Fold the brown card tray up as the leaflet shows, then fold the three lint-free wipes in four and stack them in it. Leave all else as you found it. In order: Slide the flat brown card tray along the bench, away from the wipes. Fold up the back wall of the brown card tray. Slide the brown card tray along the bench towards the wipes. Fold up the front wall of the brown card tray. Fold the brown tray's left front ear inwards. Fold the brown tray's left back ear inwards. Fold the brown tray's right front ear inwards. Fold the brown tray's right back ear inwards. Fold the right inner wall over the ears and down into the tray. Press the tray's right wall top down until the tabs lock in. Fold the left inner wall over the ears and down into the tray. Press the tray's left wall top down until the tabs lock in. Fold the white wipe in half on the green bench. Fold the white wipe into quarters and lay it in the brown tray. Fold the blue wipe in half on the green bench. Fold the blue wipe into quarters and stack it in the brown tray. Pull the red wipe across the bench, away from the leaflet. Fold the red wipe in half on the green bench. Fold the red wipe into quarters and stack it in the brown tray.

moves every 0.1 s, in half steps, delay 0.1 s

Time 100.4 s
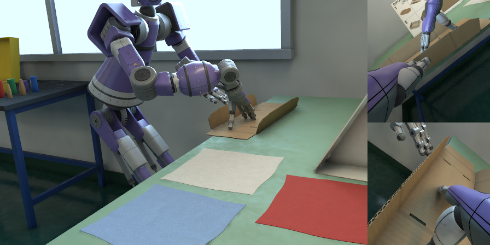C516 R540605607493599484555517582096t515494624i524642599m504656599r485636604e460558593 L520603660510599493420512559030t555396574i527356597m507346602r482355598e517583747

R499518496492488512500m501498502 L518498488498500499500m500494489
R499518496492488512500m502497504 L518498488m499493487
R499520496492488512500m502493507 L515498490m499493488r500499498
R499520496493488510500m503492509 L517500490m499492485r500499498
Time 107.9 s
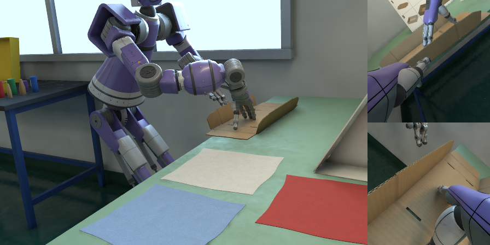C516 R543605605495599484544516588096t515494624i524642599m504652603r486634607e465556594 L520601671504600497422505562001t556396574i522375614m504385625r487377618e519579757

L502502499500502500500m500506500
L506500500499504502500i500508504m500506500
L514498502499506502500i499508504
L522496504501508502500i499507503
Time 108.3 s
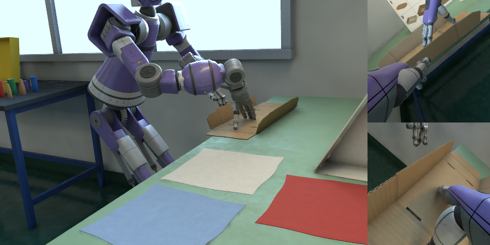C516 R543605605495599484544516588096t515494624i524642599m504652603r486634607e465556594 L520601671504600497423505563000t556396574i522386621m504392625r487377618e520578757

L527498506503510503500i499506503
L533498509501512502500
L534496512501514502500
L534496514501514502500
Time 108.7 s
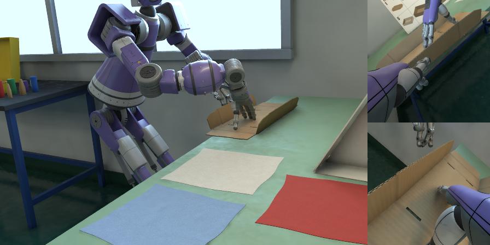C516 R543605605495599484544516588096t515494624i524642599m504652603r486634607e465556594 L526601673502600498428503569000t555396574i521395624m504393625r487377618e524574761

Rm502488511 L534498514503514503500
L531498515503514503500e525460530
L527498516501514502500
L526498520501516502500
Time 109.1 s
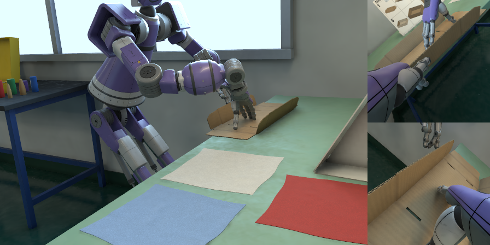C516 R543605605495599484544516588096t515494624i524642599m504652603r486634607e465556594 L532600676500600500436500576000t555396574i521396625m504393625r487377618e529566768

L523500521502518501500
L524500525502520501500
L522500525502520501500
L522500527501520502500
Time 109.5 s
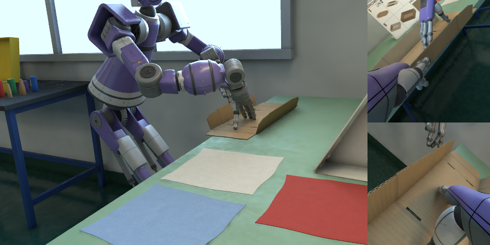C516 R543605605495599484544516588096t515494624i524642599m504652603r486634607e465556594 L537600681499600501446499584000t555396574i521396625m504393625r487377617e532558775

L522500527501520502500
L523500529502520501500
L523500529502520501500
L522500527501520502500
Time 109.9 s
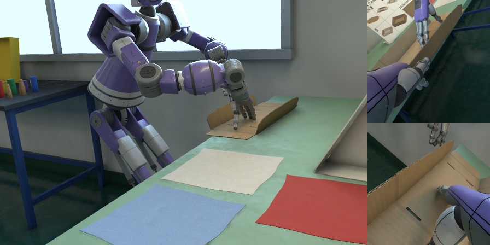C516 R543605606495599484544516588096t515494624i524642599m504652603r486634607e465556594 L541600687499600502459497591000t555396574i521396625m504393625r487377617e533548782

L522500525501520502500
L523498523504518501500
L525496524506516502500
L525496524508516502500
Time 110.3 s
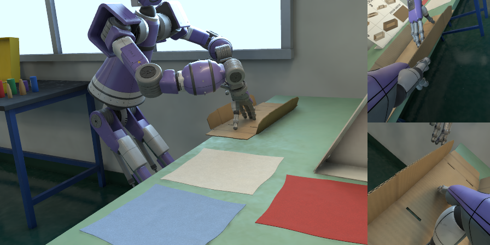C516 R543605606495599484544516588096t515494624i524642599m504652603r486634607e465556594 L546599692499600504472495596000t556396574i521396625m504393625r487377617e533540787

L525496522510516503500
L524494519510514503500
L522494517508512502500
L519496514506510502500
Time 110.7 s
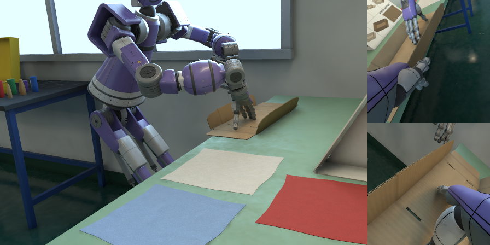C516 R543605605495599484544516588096t515494624i524642599m504652603r486634607e465556594 L550598697498599511483489598000t556396574i521396625m504393625r487377617e534536787

Rm503488511 L514496510506508502500
hold
hold
hold
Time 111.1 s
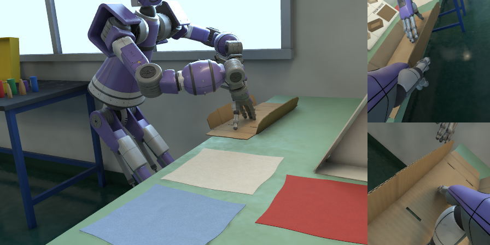C516 R543605605495599484544516588096t515494624i524642599m504652603r486634607e465556594 L553597699498599514488486598000t556396574i521396625m504393625r487377617e534535787

L505504497501498498500
L510506494501496498500
L515508490500492500500
L518506488500490500500
L519500485500488500500
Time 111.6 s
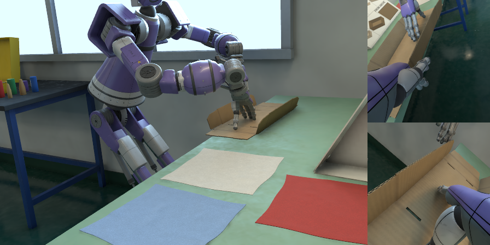C516 R543605605495599484544516588096t515494624i524642599m504652603r486634607e465556594 L554598698498599514485486598000t556396574i521396625m504393625r487377617e535537786

Rm502488511 L519492483501488498500
L520490481501488498500r499494496
L519492478500488500500r498494496
L517492478500488500500
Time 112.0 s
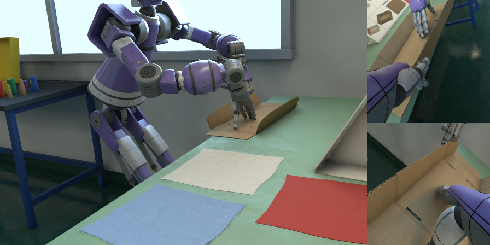C516 R543605606495599484544516588096t515494624i524642599m504652603r486634607e465556594 L558597695497599514476486596000t556396574i521396625m504393625r487377617e536539783

L515492477500490500500
L515494477500490500500
L515494475500490500500
L513494475500492500500
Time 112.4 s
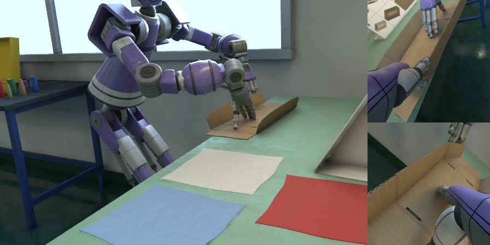C516 R543605606495599484544516588096t515494624i524642599m504652603r486634607e465556594 L561596690496599514469486594000t556396574i521396625m504393625r486374615e539543779

L511494474500492500500
L511494474498492499500
L511494476500492500500e512506479
L510494474501492498500m501500499e513506477
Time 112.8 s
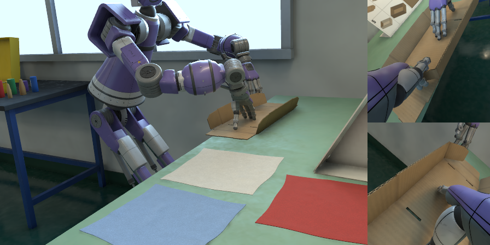C516 R543605605495599484544516588096t515494624i524642599m504652603r486634607e465556594 L563594685495599513463486592000t556396574i521396625m504394626r486373615e541545774

L510494472501490498500
L508496473500488500500m501499499
Rm503488511 L506496473500488500500m500497500
L501498473500488500500
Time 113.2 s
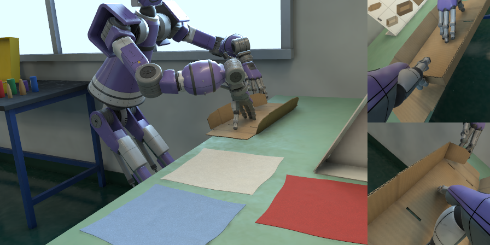C516 R543605605495599484544516588096t515494624i524642599m504652603r486634607e465556594 L565593680494599513456486589000t555396574i521396625m505394625r486373615e543547769

L497498472500488500500i501496498m499500500
L495498474500488500500i502493498
L491498473500488500500m500501500
L489498474500490500500i502494498
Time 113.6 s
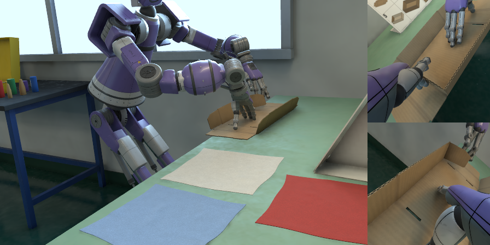C516 R543605605495599484544516588096t515494624i524642599m504652603r486634607e465556594 L564592675493599512449486585000t555396574i521395625m504393625r486373615e544550763

L488500476500490500500
Rm502488511 L486502477500490500500i500501501
L483502479500490500500i499506502
L482502482500490500500i498508503
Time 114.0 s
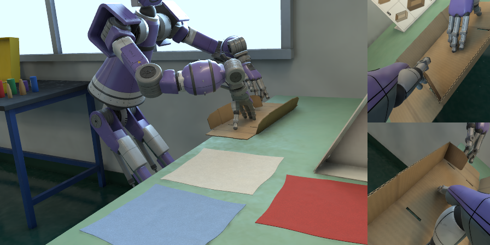C516 R543605606495599484544516588096t515494624i524642599m504652603r486634607e465556594 L562592670492599511442486580000t555396574i522390623m504393625r486373615e545553758

L483502485500490500500i498508502
L485504487500492500500i499502500
L489504488i500496499
L495502495500498500500i502498500
